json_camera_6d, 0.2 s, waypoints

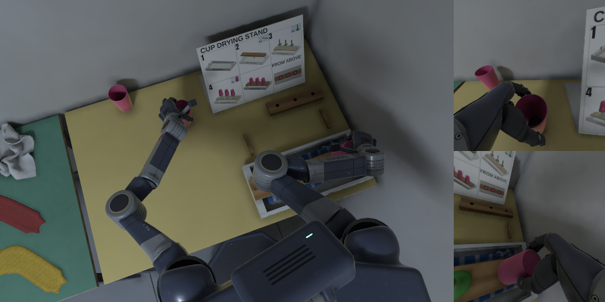R 433 -7 1254, -3 32 95, 32 -89 32, 52, tips 15 11 124, 24 77 126, 7 77 125, -10 43 56, -22 42 51. L -176 -157 1379, 32 -1 95, 70 68 -23, 88, tips 16 5 124, 24 -98 126, 6 -98 126, -10 -40 66, -22 -39 60. Base. Camera 2173, 0 -31 -95
{"right": {"position": [0.433, -0.007, 1.254], "rotation": [-0.949, -0.307, 0.077, 0.315, -0.894, 0.317], "gripper": 0.052, "thumb": [0.015, 0.011, 0.124], "index": [0.024, 0.077, 0.126], "middle": [0.007, 0.077, 0.125], "ring": [-0.010, 0.043, 0.056], "little": [-0.022, 0.042, 0.051]}, "left": {"position": [-0.176, -0.157, 1.379], "rotation": [0.638, -0.736, -0.225, 0.701, 0.677, -0.225], "gripper": 0.088, "thumb": [0.016, 0.005, 0.124], "index": [0.024, -0.098, 0.126], "middle": [0.006, -0.098, 0.126], "ring": [-0.010, -0.040, 0.066], "little": [-0.022, -0.039, 0.060]}, "base": [0.000, 0.000, 0.000]}

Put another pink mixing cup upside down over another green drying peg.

{"right": {"position": [0.432, -0.002, 1.267], "rotation": [-0.948, -0.307, 0.078, 0.316, -0.895, 0.315], "gripper": 0.037, "thumb": [0.016, 0.032, 0.121], "index": [0.023, 0.067, 0.124], "middle": [0.006, 0.066, 0.123], "ring": [-0.010, 0.043, 0.056], "little": [-0.022, 0.042, 0.051]}, "left": {"position": [-0.176, -0.158, 1.379], "rotation": [0.637, -0.737, -0.226, 0.702, 0.676, -0.224], "gripper": 0.088, "thumb": [0.016, 0.005, 0.124], "index": [0.024, -0.098, 0.126], "middle": [0.006, -0.098, 0.126], "ring": [-0.010, -0.040, 0.066], "little": [-0.021, -0.039, 0.060]}, "base": [0.000, 0.000, 0.000]}
